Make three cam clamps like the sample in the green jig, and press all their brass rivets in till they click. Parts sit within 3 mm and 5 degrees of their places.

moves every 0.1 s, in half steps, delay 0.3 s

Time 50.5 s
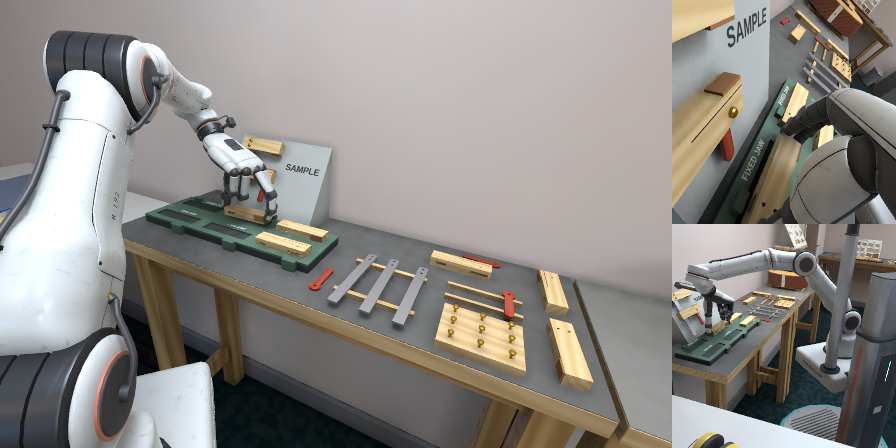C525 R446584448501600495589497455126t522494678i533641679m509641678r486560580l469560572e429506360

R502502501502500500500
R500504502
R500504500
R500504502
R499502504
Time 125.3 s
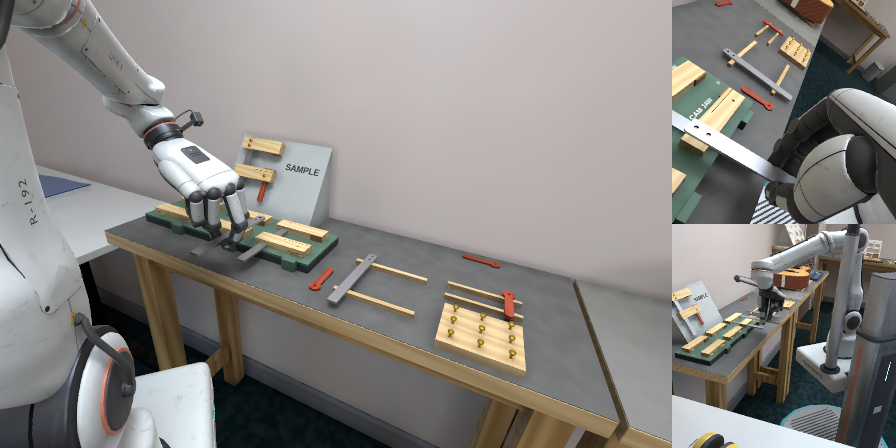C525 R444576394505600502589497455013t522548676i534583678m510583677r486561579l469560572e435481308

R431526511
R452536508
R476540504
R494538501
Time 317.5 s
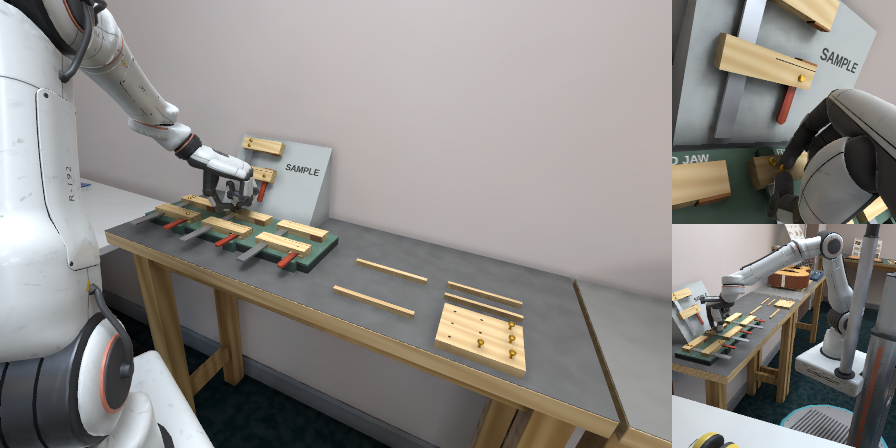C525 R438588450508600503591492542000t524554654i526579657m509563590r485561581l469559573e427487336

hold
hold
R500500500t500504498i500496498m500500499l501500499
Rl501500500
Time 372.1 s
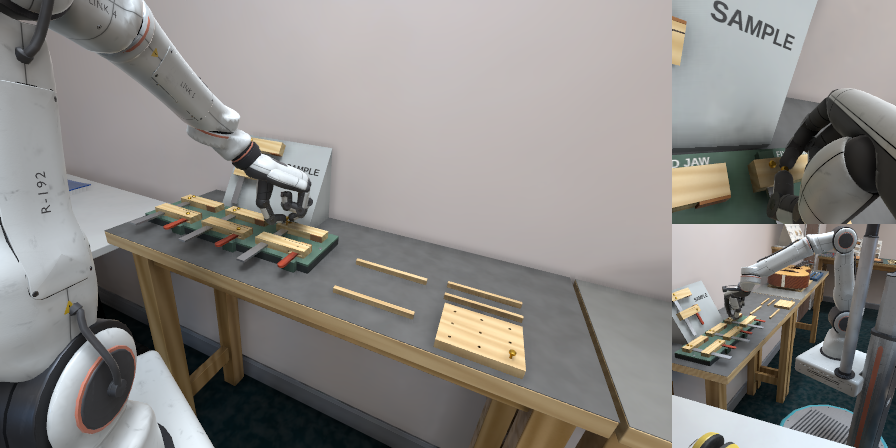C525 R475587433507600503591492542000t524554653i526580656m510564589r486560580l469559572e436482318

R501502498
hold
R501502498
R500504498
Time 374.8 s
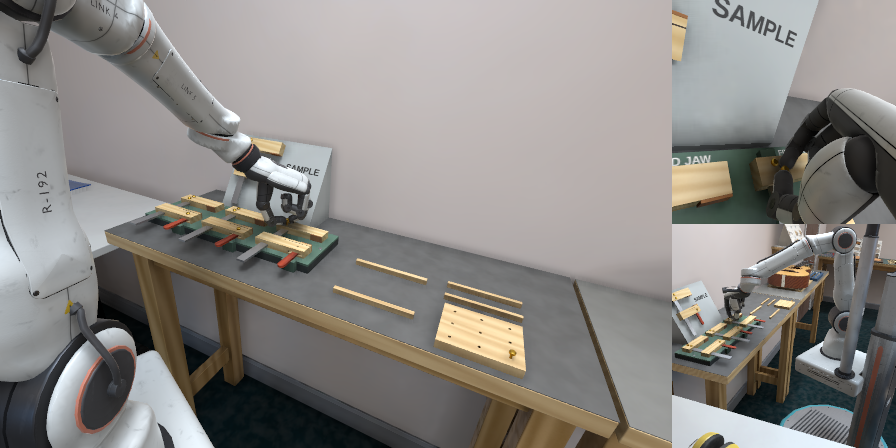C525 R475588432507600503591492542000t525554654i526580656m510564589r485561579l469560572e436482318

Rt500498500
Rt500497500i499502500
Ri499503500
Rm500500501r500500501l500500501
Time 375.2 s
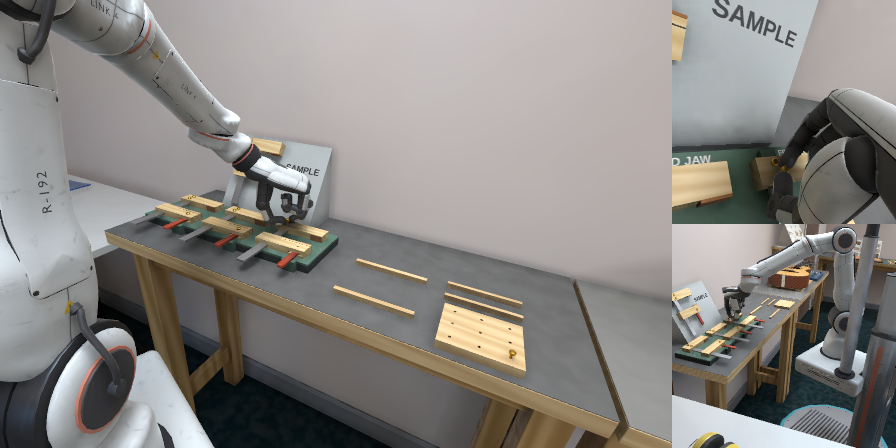C525 R475588432507600503591492542000t524553654i526581657m510564589r485561579l469560572e436482318

Rt500499500m500499507r501496504l500500504
Rt500499501m500497510r500497509l501497507
R500494498m499498512r500499506l502497508
R500486498t500499501m499500509r500500504l501497506
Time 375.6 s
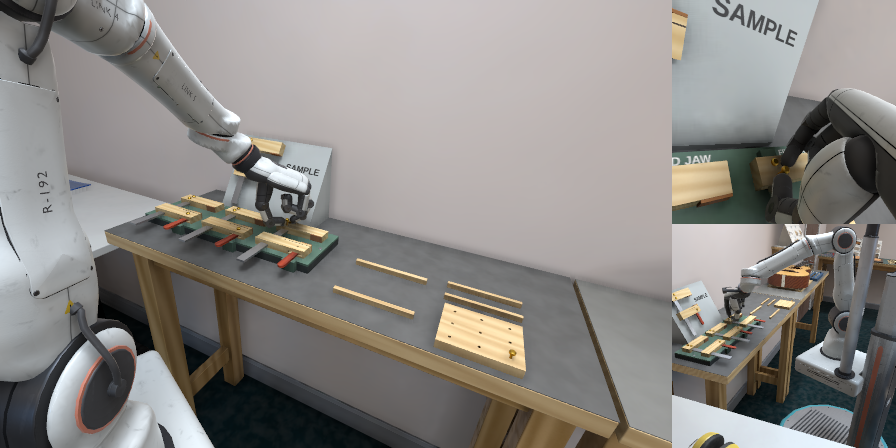C525 R475588432507600503591492542003t524550654i525584657m510564589r485561580l469560572e436482319

R501478498m499501506r500500503l500500502
R501476498m500500503l500500503
R500480498t500505500i500495500m500500503r500500506l501499503
R500488498i501495500l501499503
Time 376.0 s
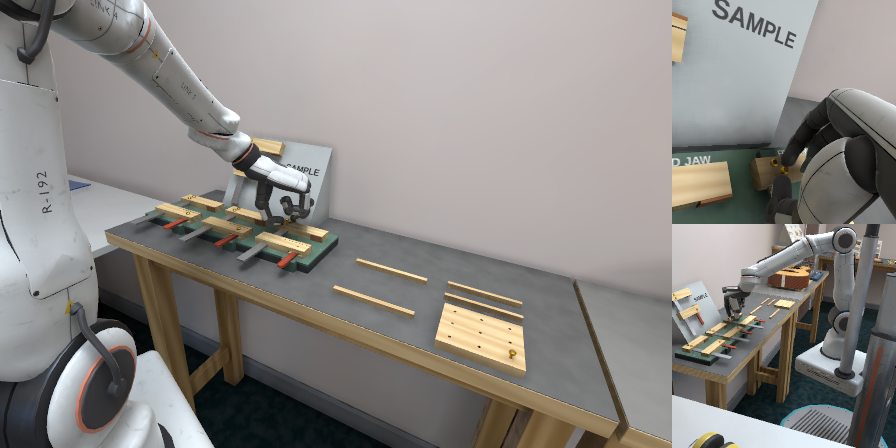C525 R475587433507600503590492542003t524549655i525585657m509561601r486558587l469556581e436482318

R500494498t500505500i501495500
R500498498t500503500i501494500r500500501
R500500498t500503500
Rt500503500i500494500
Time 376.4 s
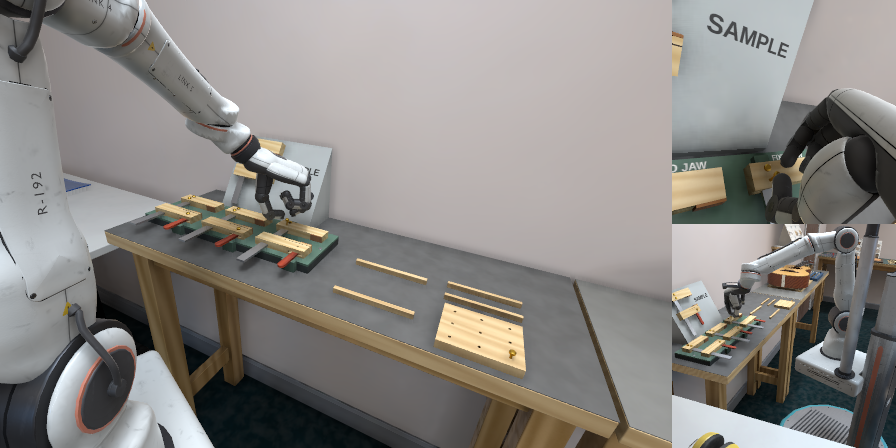C525 R475583432507600503590492542000t524552655i525582657m509561605r486557593l470555584e436481316

Rt500504500
Rt500500499i500499499
Rt501503498i501496498m500500499r500500499l501500499
R501500498t501506497i502493496m500500496r500500496l501500496
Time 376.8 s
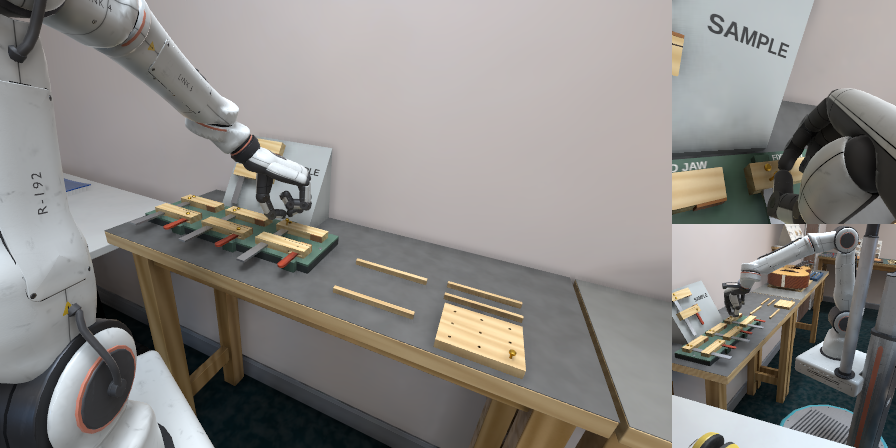C525 R475583432507600503591492542000t524556655i526577657m509561606r486557594l470555585e436481316

R501504498t501509496i502490495m500499495
R501508498t501505498i501494497m500500495r500500496l501501496
R500510498t500501499i500499499m500500495r500500496l501501496
R500510498m500500495r500500496
R501514496t500501500m500500496r500501496l500501497
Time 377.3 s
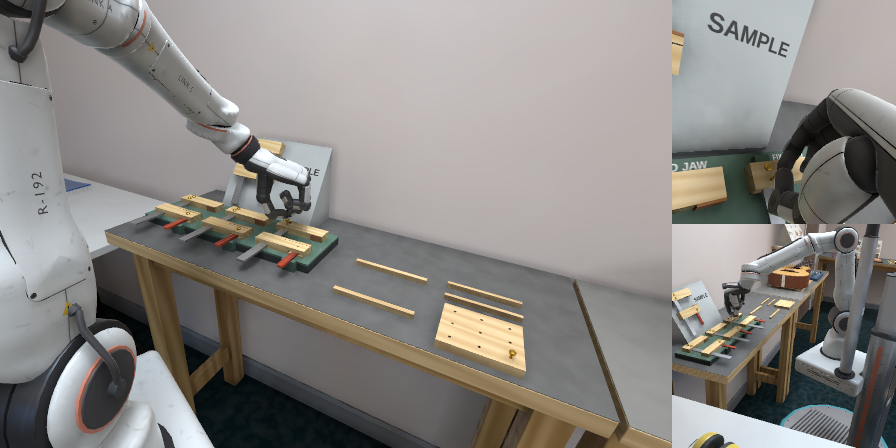C525 R475584432507600503591492542000t525558654i527574656m509561602r486557591l470556582e436481317

R501516496t501504498i501496498m500501498
R501516498t501508497i501493497m500501498r499501498l500501498
R501514498i501492497m500501497r499501497l500501497
R501516496m500501496r500501497
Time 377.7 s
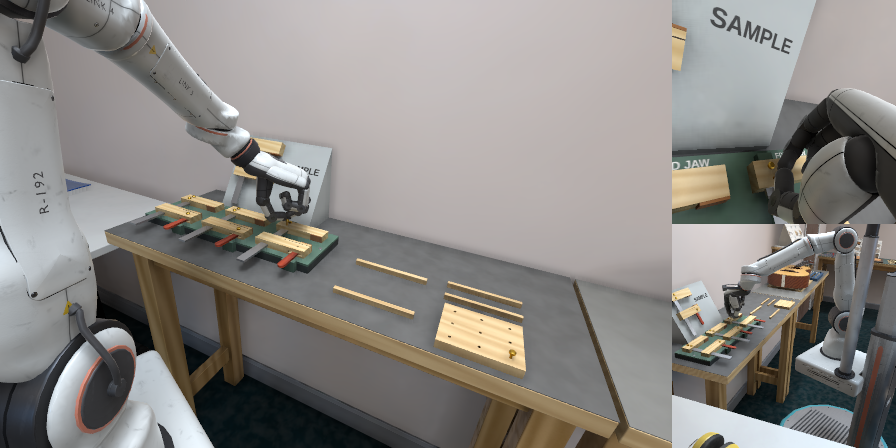C525 R475586433507600504590492542000t524557654i527574655m509561596r486557586l470557578e436482317

R501520496t501508497m500501496r500501497l500501497
R501524496m500501497r500502497
R501526496m500501498
R501524496
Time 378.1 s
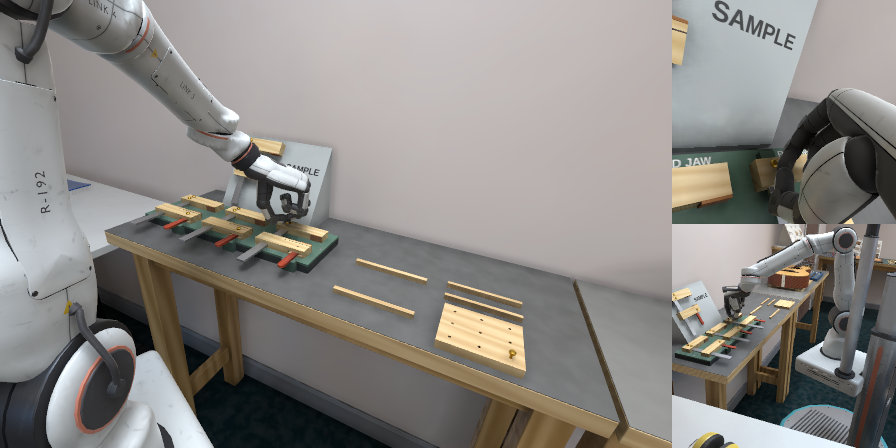C525 R475587433508600504590491542000t524558653i528573655m509563593r486558583l469558574e436482318

R501500498r499501499
hold
hold
Rr500501499
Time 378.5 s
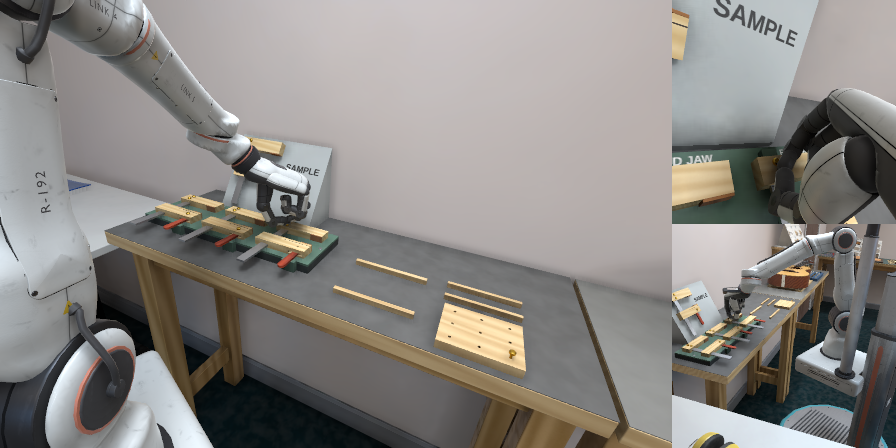C525 R475589433508600505590491542000t524558653i528573655m509564590r486560580l469559573e436482319

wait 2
R499488496
R499476496
R501478498
R501490498
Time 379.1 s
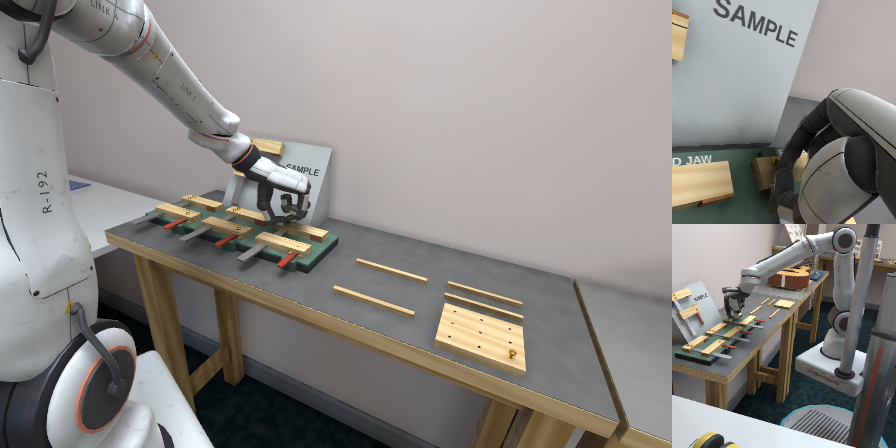C525 R475588433507600504591492542000t524558654i527573656m509564589r486561579l469559573e436482319

hold
hold
R510498489t501507497i500494497m500500501r500500501
R519498479t501501499i500501499m500498506r500497504l501498503
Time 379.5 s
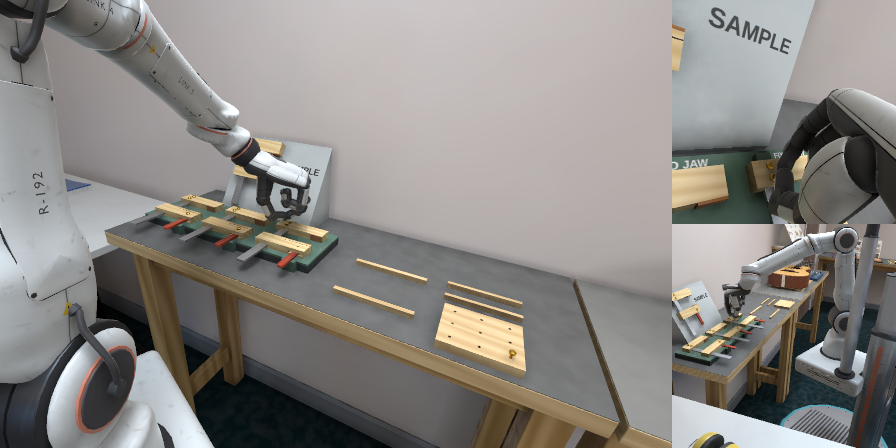C525 R475585432507600503591492542000t524558654i527573656m509564589r486561579l469559573e436482317

R536498464t501495500i499508500m500499508r500499507l501499506
R551498448t500492500i499510500m500499509r500498508l501498507
R567500431500498500500
R582498417500496500500i499504501m500500503l500499502
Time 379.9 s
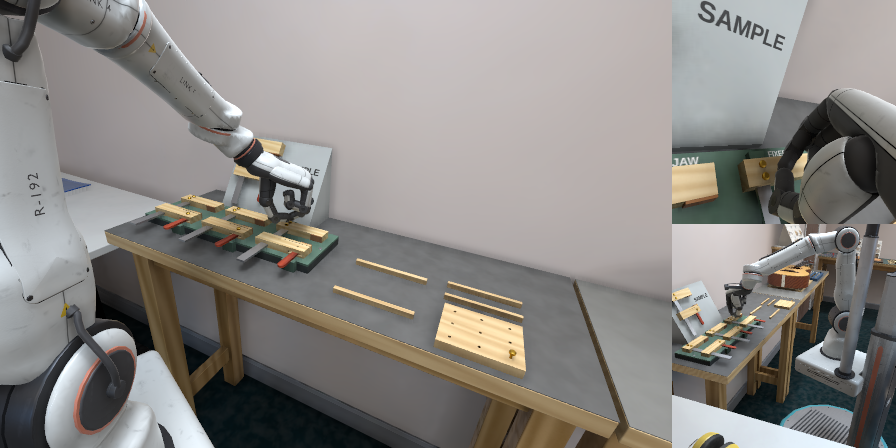C525 R478585429507600503590492542000t524557654i527575656m509562593r486559582l469558574e436481315

R589498410m500500503r500500503l500500502
R590498407500498498500m500500503r500500503l500500502
R592498407500498498500m500500503r500500503l501500502
R595498404500498498500m500500503r500500503l501500502
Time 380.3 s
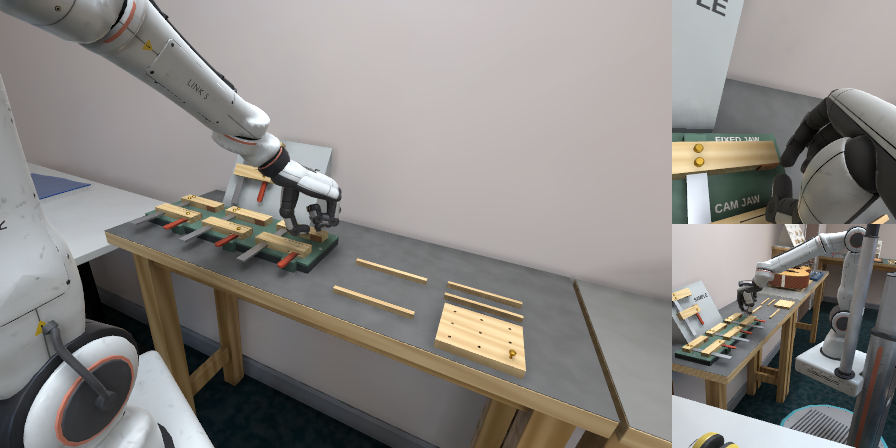C525 R494585414506600504590493544002t524550654i526584657m509562600r486558589l469556580e435480304

R594498406r500499502l501500502
R592498407500498498500m500500502
R585498412r500499501l500499501
R579498420499500496500
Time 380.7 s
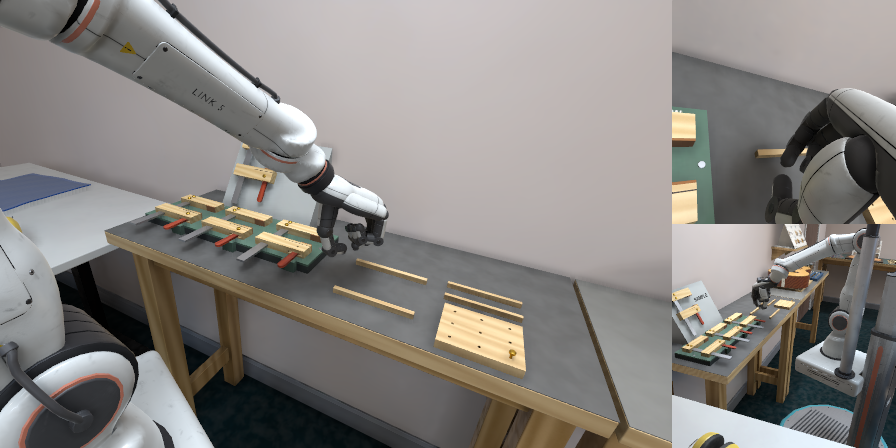C525 R514585394506600504589493546002t524549654i525584657m509562604r486558593l470556583e429481295

R576498425499500496500
R571500428
R572500426498498499500
R574498426
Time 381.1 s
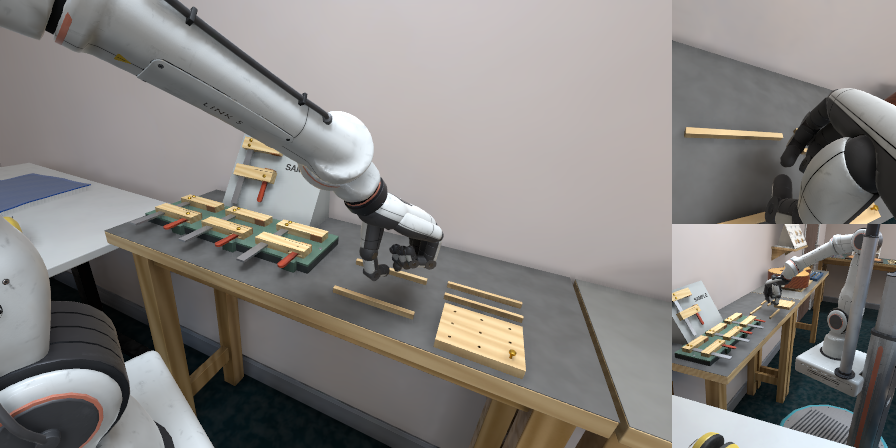C525 R532585376506600505588492547002t524549654i525584657m509562605r486557594l469555584e426481296

R575500423500498498500
R577502421
R580502418500498498500
R577502423497496497500
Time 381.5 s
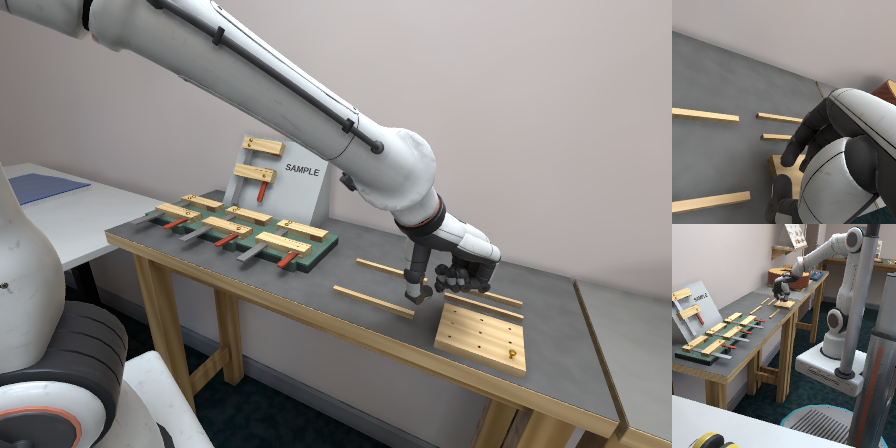C525 R549584361506600505587492549002t524549654i525584657m509562605r486557594l469555584e430481301

R569504429
R551504448500500498500
R532502465
R518502481
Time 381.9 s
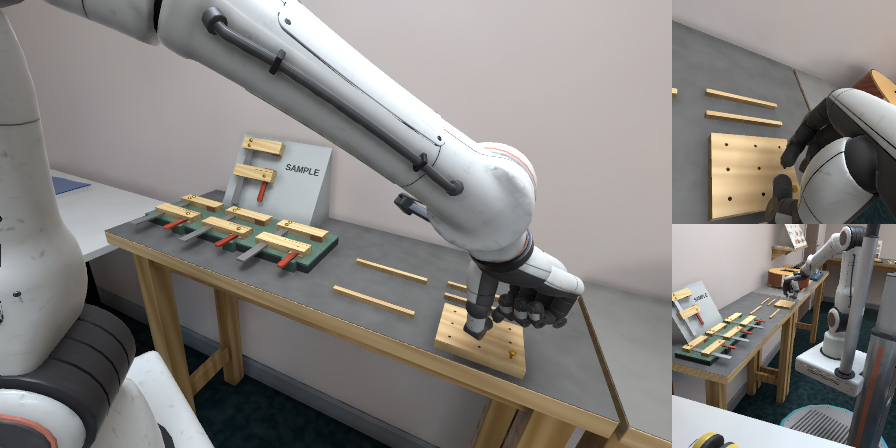C525 R566585343507600506586491551002t524549654i525584657m509562605r486557594l469555584e441481304

hold
R500500498
R498498500
hold
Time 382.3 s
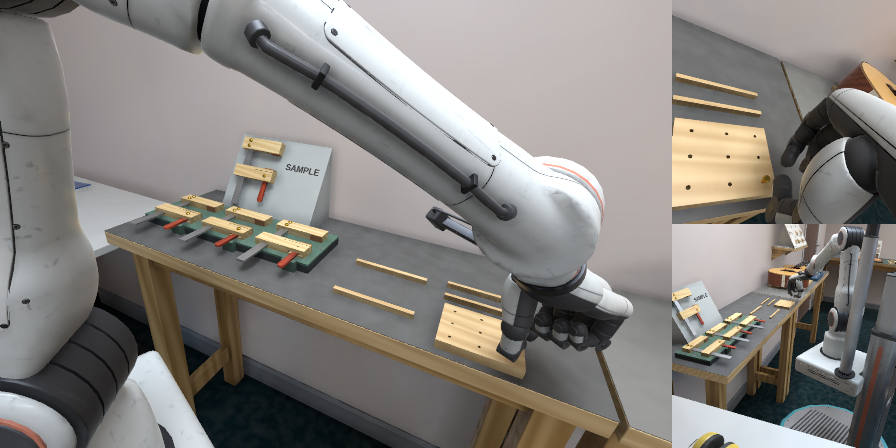C525 R573586337507600506586491551002t524549654i525584657m509562605r486557594l469555584e449482304

R498500500
R496506501500500498500
R495514503
R494524508
R496528507
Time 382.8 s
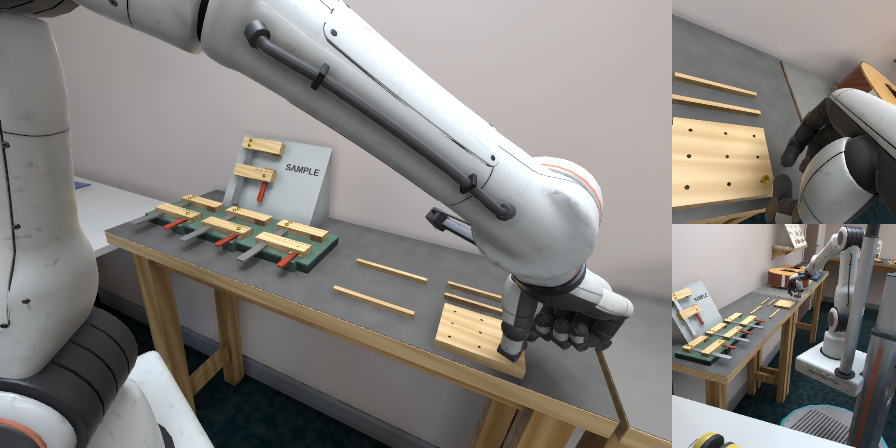C525 R573586337507600506586491551002t524549654i525584657m509562605r486557594l469555584e449482304

R497528503
R498522500
R498514500
R498508500
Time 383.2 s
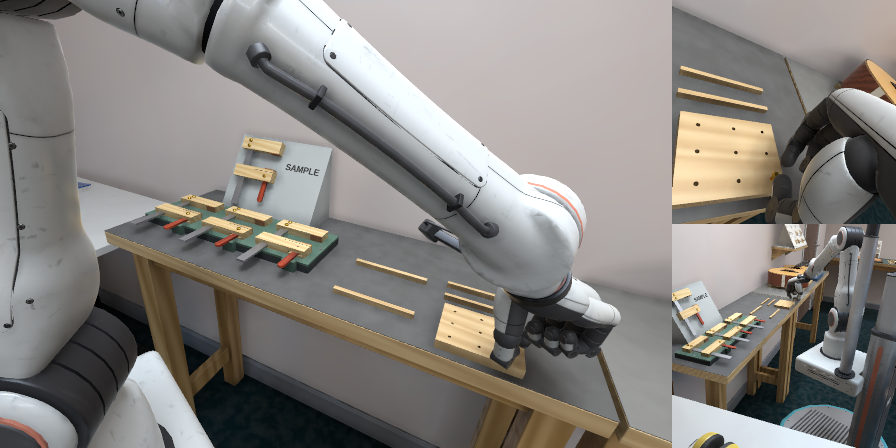C525 R572591338508600505586491551002t524549654i525584657m509562605r486557594l469555584e450482304

Rt500500501
hold
Rt500501501i500498500
Rt500504501i500495500
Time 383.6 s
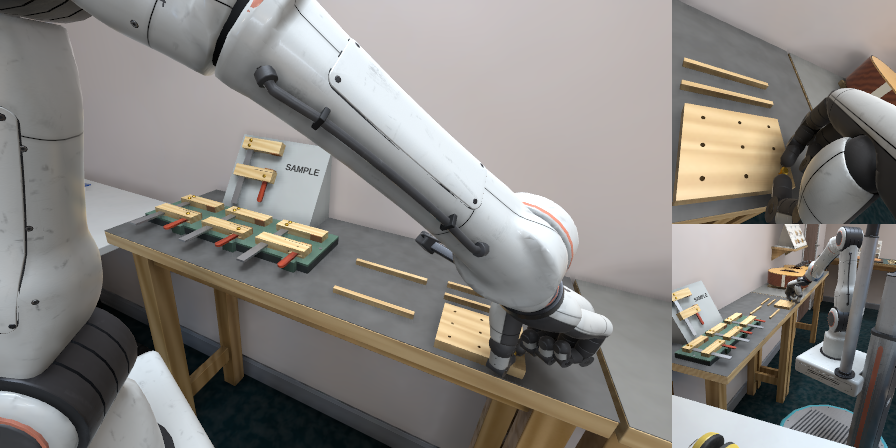C525 R572594338508600505586490551002t524550654i525584657m509562605r486557594l469555584e452482305

hold
Ri500495500
Rt500499500i500498499
Rt501503498i501495497m500500498r500500497l501501498
Rt501506496i501492495m500499495r500500496l501501496
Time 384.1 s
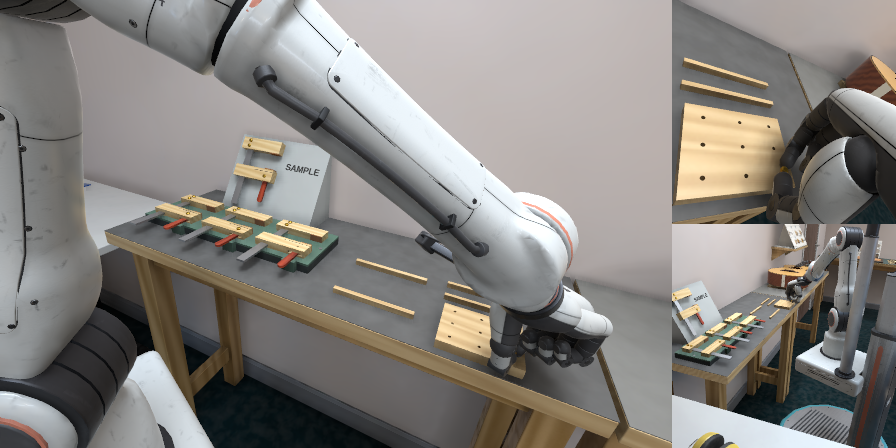C525 R572594338508600505586490551000t524553655i526581657m509562605r486557594l469555584e452482305

Rt501508496r500500496
Rt501508497i501492496m500500495r500500496l501501496
Rt501505499i501495498m500500495r500500496l501501497
Rt501502500i501497499r500500496l501501497
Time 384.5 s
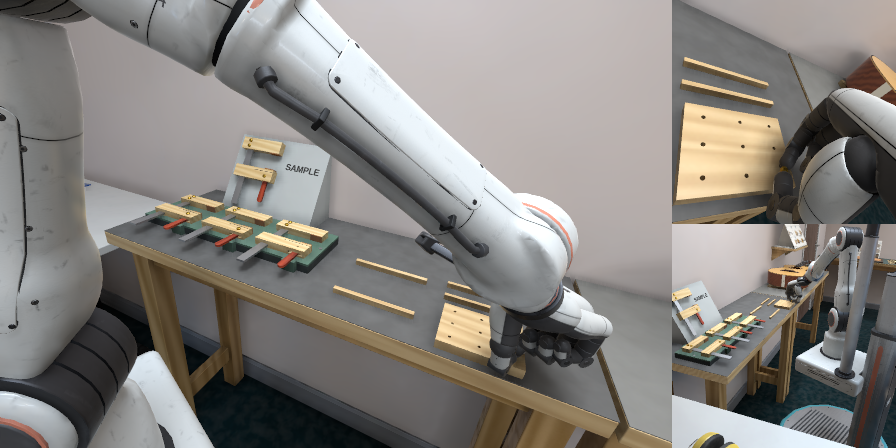C525 R572595338508600505586490551000t524553653i526579656m509561602r486557591l470556581e452482305

Rt501503499m500500496r500501496l500501497
Rt501504499i501495498m500500496r500501496l500501497
Rt501506498i501494497m500500496r500501496l500501497
R498496500t501507497i501493496m500501496r500501496l500501497
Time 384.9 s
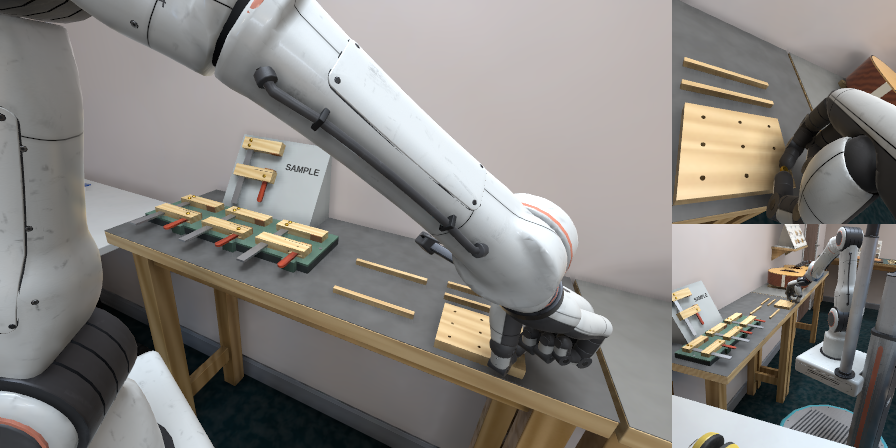C525 R572595338508600505586490551000t524553654i526579656m510561596r486557586l470557577e452482305

R500490500i501492496
R500482500t501505498i501494497m500502498r499502498l500501498
R498478500t501502499i500497499m500502498
R495480505m500501499r499502499
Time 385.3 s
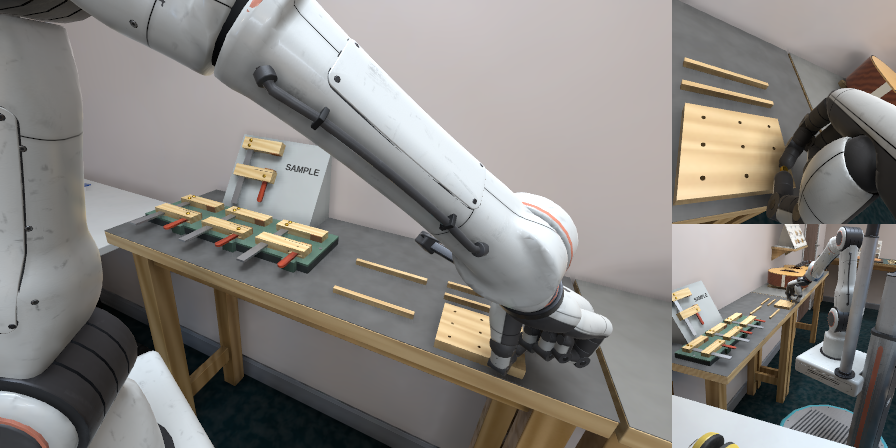C525 R572594338508600505586490551000t524553654i526579656m510562591r486558581l469559574e452482305

R491484515500500502500
R483480529m500500501l500499501
R471474542
R457468556t501504499
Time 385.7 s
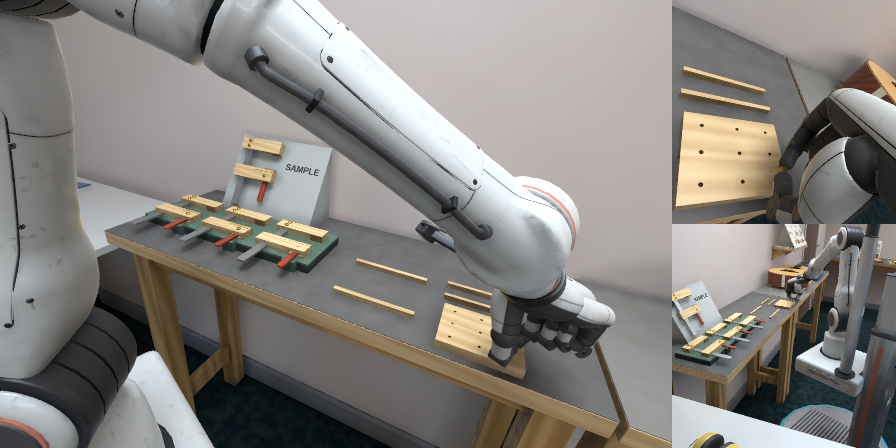C525 R571590339508600505586490551000t525553654i526579657m510564589r486560580l469560572e449482304

R444466566i501496498l501500500
R433472571t501506498i501495497
R425478569i501494497m500500499r500501499
R419488564t501507497i501493497
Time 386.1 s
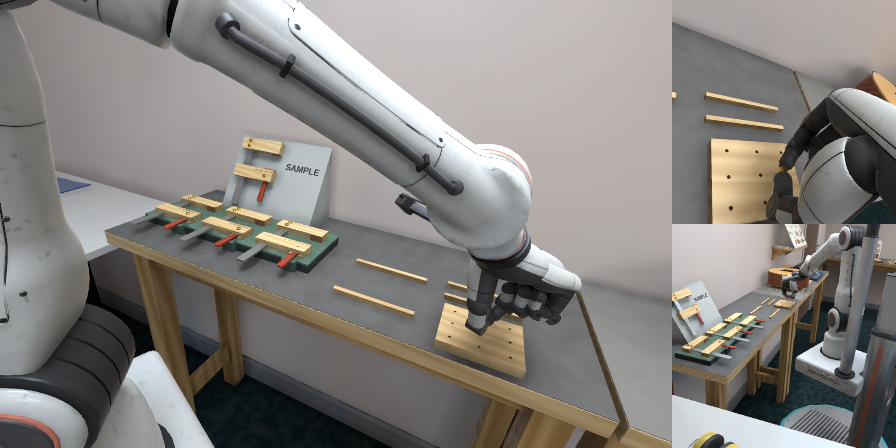C525 R564585349507600505586491551000t525553654i526579657m510564590r486560580l468559573e443481305

R412494561t501508496i502492496
R410498560
R409500558
R406500561t501508497i501492496
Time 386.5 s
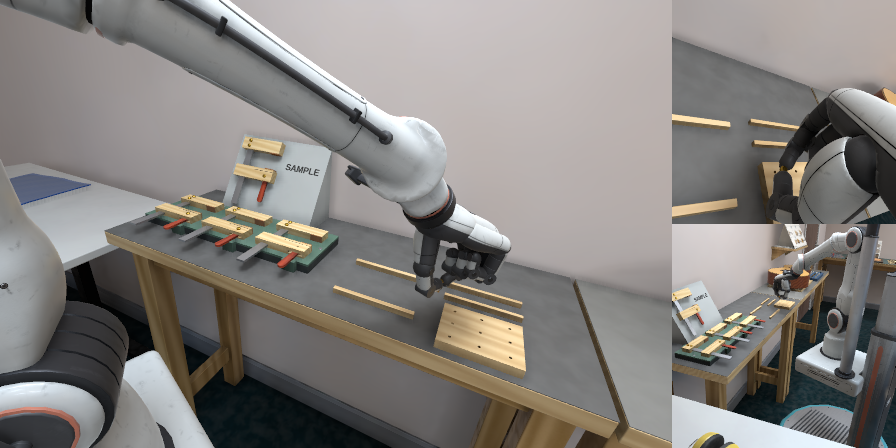C525 R547581364508600505586491551000t525553654i526579656m510564589r486561580l469559573e430481301

R408500560
R408500560
R410500560
R410504560
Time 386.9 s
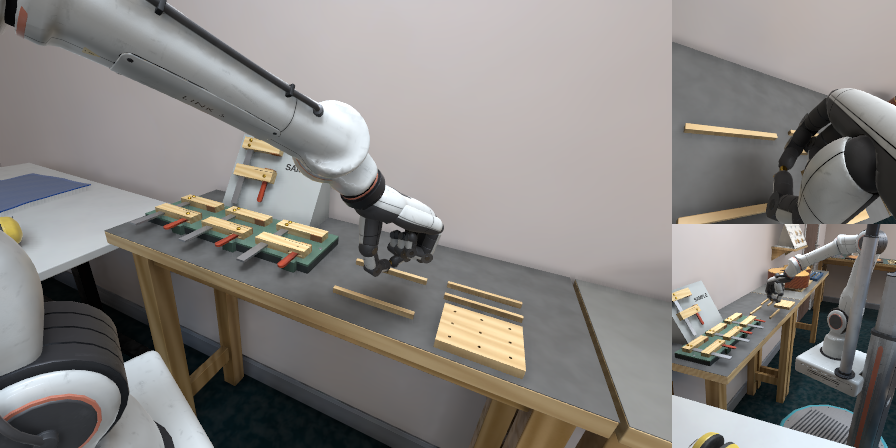C525 R527581377508600505586490551000t525554653i526579656m510564589r486561580l469559573e421482293

R410506560
R412510559
R416512560
R429514553
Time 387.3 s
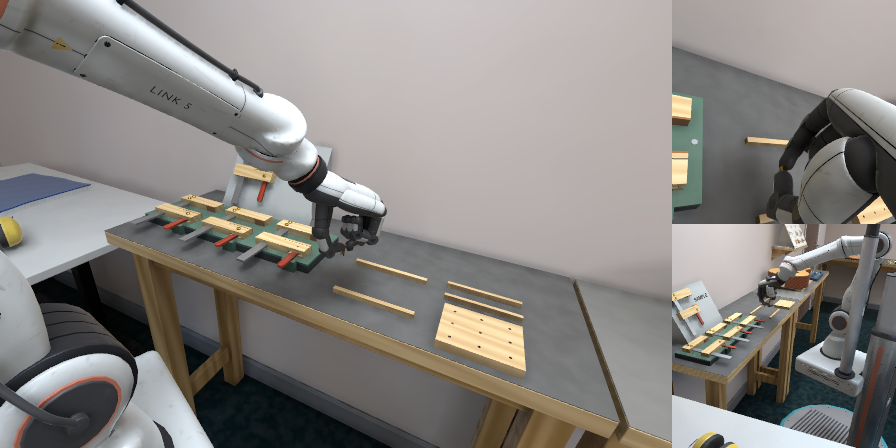C525 R507581390509599505586490550000t525554654i526579656m510564589r486561580l469559573e422483285

R443514543
R458512531
R474510519
R488506509
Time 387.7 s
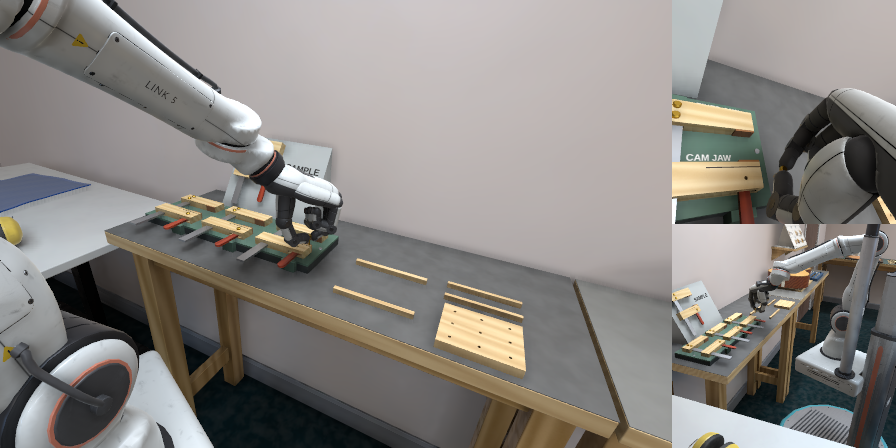C525 R490583402509599505586490550000t525554654i526579656m510564589r486561580l469559573e429482286

hold
Rt501506498i501494498l500501499
Rt500503499i500497499
hold
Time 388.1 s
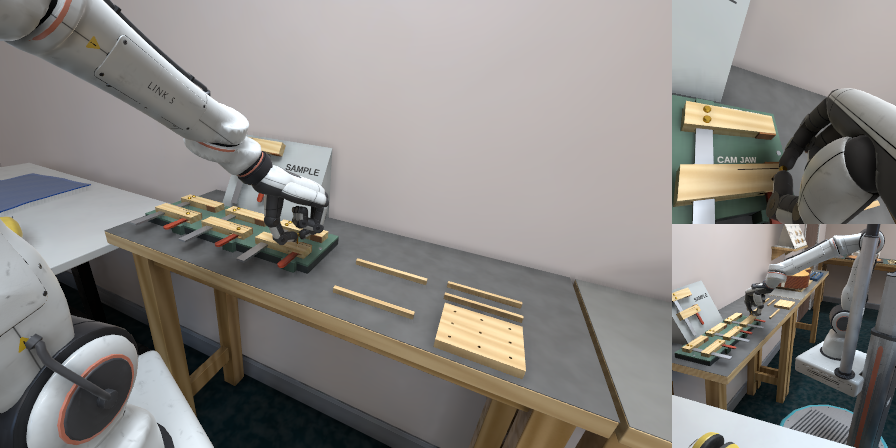C525 R484585406508600505586491551000t525554654i526579656m510564589r486561580l469559573e431482290

R500500498i501496498m500500501l501499501
R500502498r500500501
R501506498
R501508496
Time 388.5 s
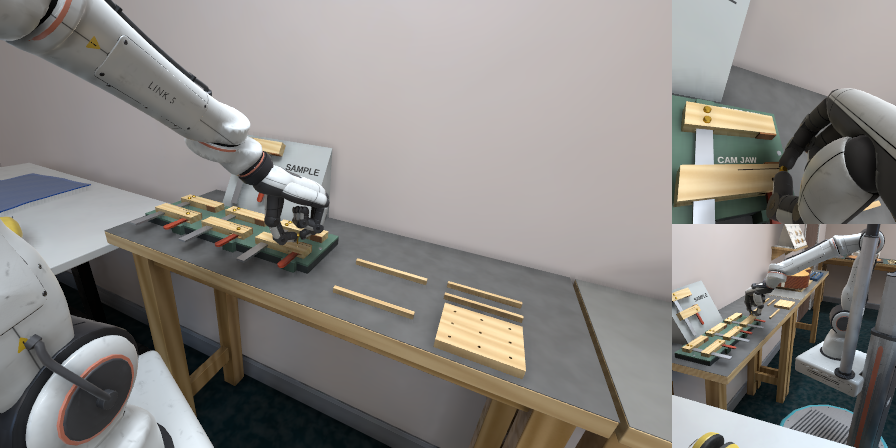C525 R484585406507600505586491551000t524553654i526579657m510564589r486561579l468560572e431482290

R501506496
R501504498
hold
R500502500
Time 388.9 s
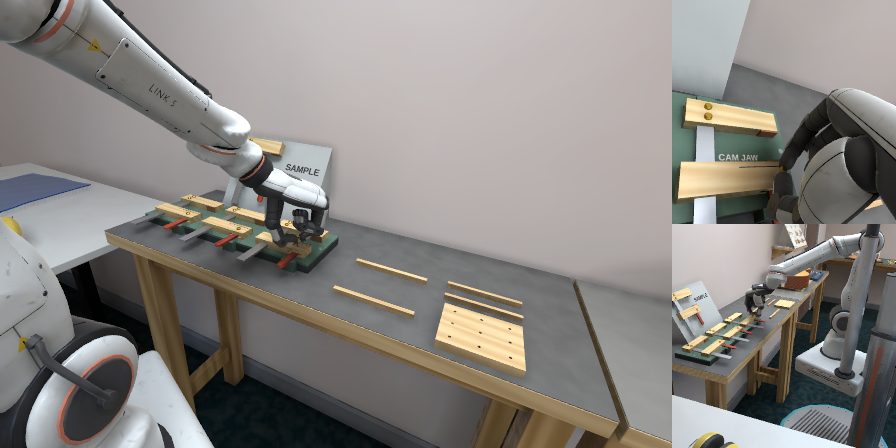C525 R484586406507600505586491551000t524553654i526579657m510564590r486561580l469559573e431481290

R500502498
R500502498
R502502500
R502502500
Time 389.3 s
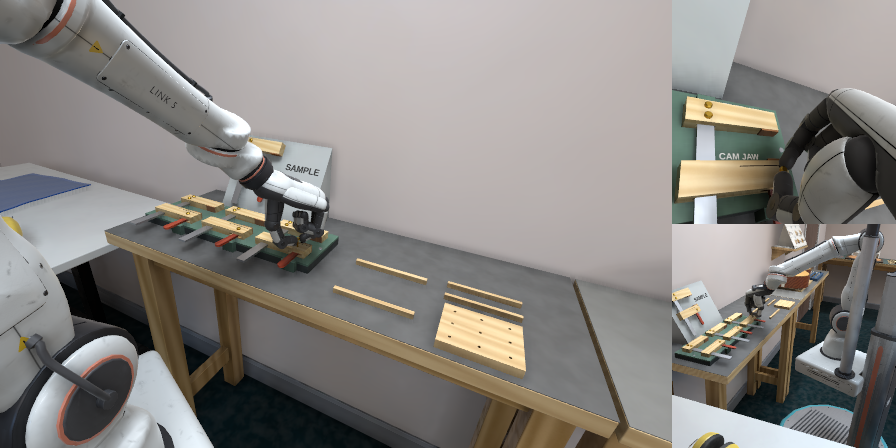C525 R484587406507600505586491551000t524553654i526579657m510564590r486561580l469559573e431481290

hold
R500502498
R500504498
R500504498
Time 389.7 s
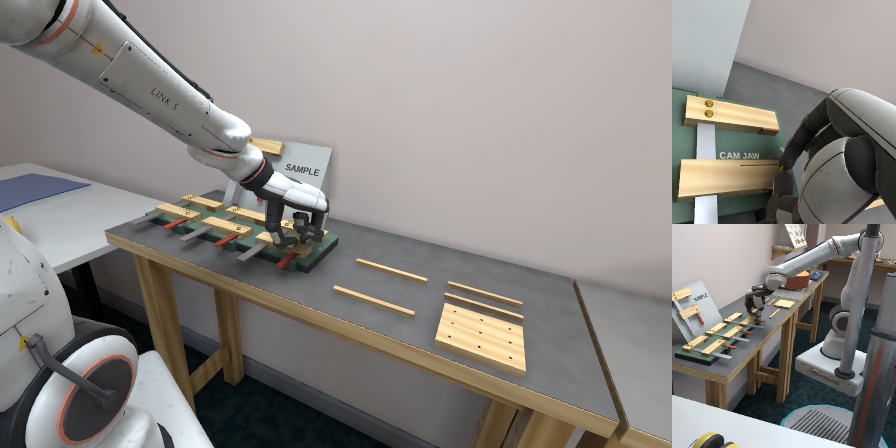C525 R485587406507600505586491551000t524553654i526579657m510564590r486561580l469559573e432481291

Rt501504499
R502498500t502505498i501495497
Rr500500499
R500500498m500500499
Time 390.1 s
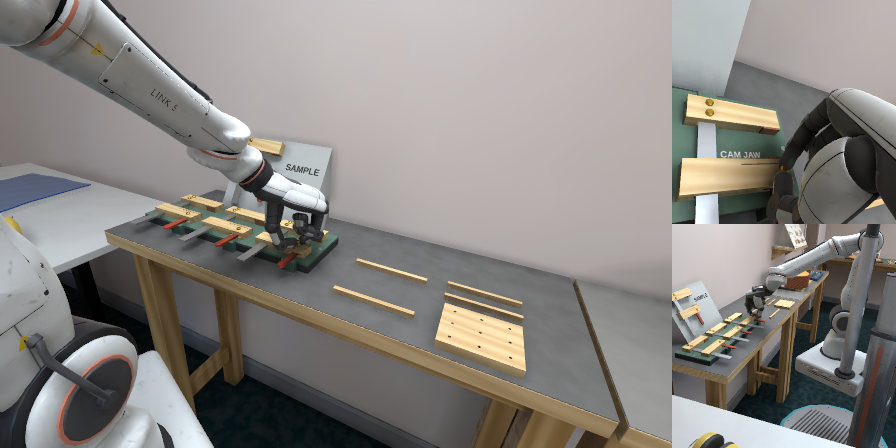C525 R484588406507600505586491551000t524553654i526579657m510564590r486561580l469559573e432481291

R500500498t501506498
Rl500501499
hold
Rt500503499i500497499
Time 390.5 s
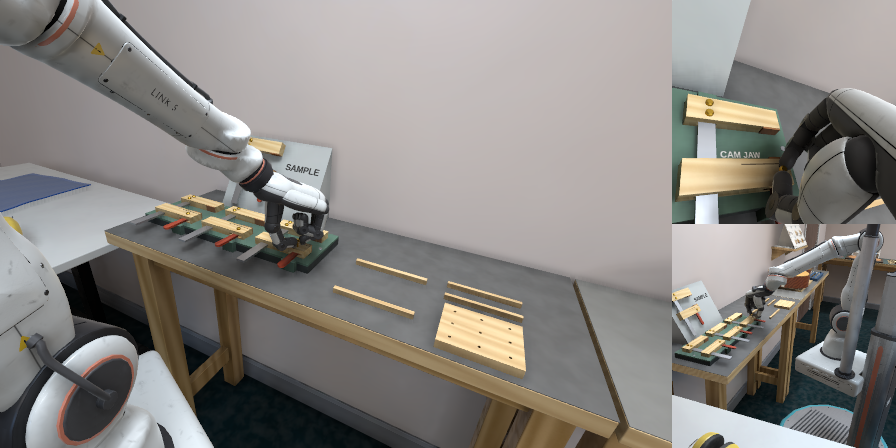C525 R484588406507600505586491551000t525553654i526579656m510564589r486561580l469559573e432481291

Rm500500501l501500500
Rl501499501
R500502500r499500501
R500504500
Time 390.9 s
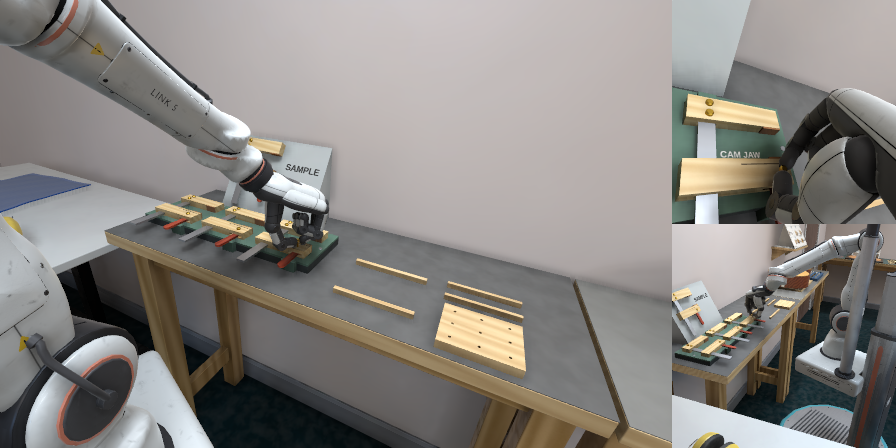C525 R484588406507600505586491551000t525553654i526579657m510564589r486561579l468560572e432481291

Rt501504498i501495498
Rt501505498r500501499
R501500498t500506497i501493497
Rm500500499
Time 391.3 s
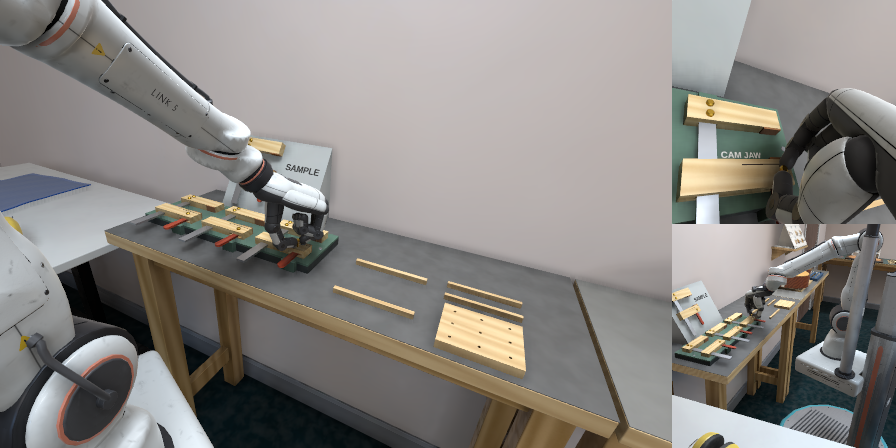C525 R484588406507600505586491551000t525553654i526579657m510564590r485561580l469559573e432481291

Rl500501499
Rt501506498i501494497
hold
hold
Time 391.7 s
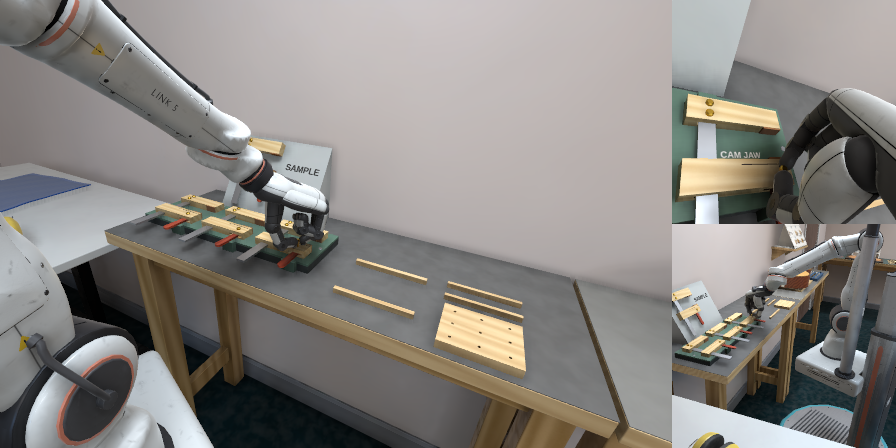C525 R485588406507600505586491551000t525554653i526579657m510564589r486561580l469559573e432481291

Rt501503499i501496499
Rt500501500i500499500
Rt500499500i500501500
Rt500498500i500502500
Ri500502499
Rt500497500i500502500
Rt500497500i500503500
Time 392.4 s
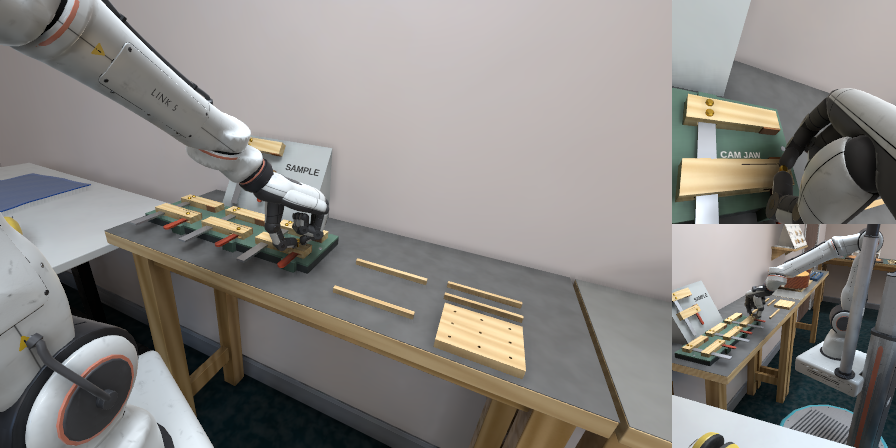C525 R484588406507600505586491551000t525553654i526580657m510564589r486561579l468560572e432481291

Ri499503500m500499503r500499502l500499502
Rm500499508r500500505l502496504
Rm500497511r500497508l501498504
R500494498t500499501m499498510r500499504l501498507
R500486498m499500503r500496506
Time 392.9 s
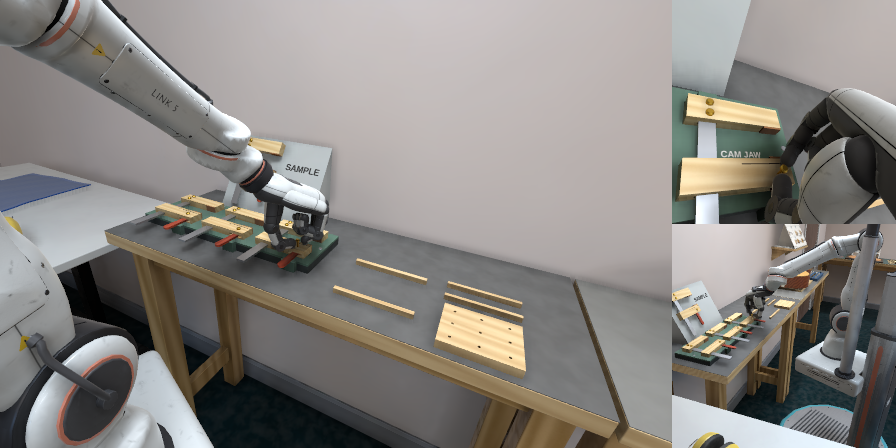C525 R485588406507600505586491551003t525549654i526584657m510564589r486561580l468560572e432481291

R502480500m499500503r500497505l501499503
R502476500m500500503l501500502
R500480498t500505500i501495500m500500505r500501504l501499504
R500488498m500501504r500501503
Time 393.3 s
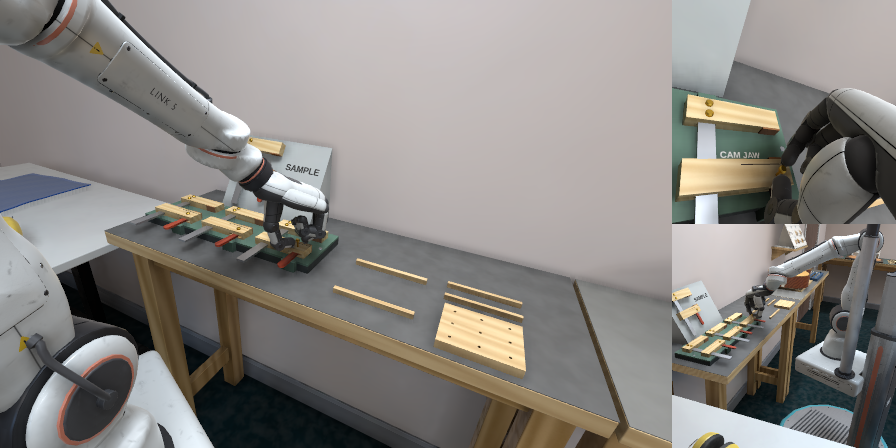C525 R484586406507600505586491551004t524548655i525585657m509561600r486557588l469556580e431482290

Rt500505500i501495500
Rt500503500i500495500
Rt500503500i500495500
Rt500503500i500495500
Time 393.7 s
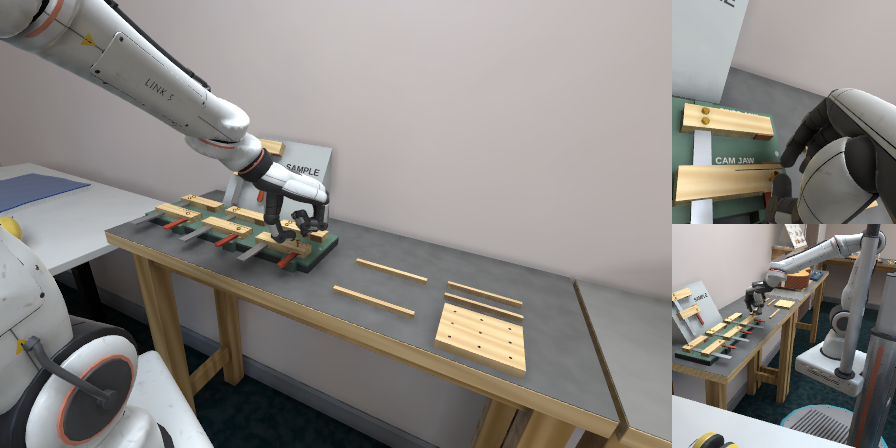C525 R484583406507600505586491551000t525551655i526582657m509561604r486557593l470555584e431482288

Rt500504500i501495500
Rt500504500
Rt500501499i500498499
Rt500502499i500496498m500500497r500501498l500501498
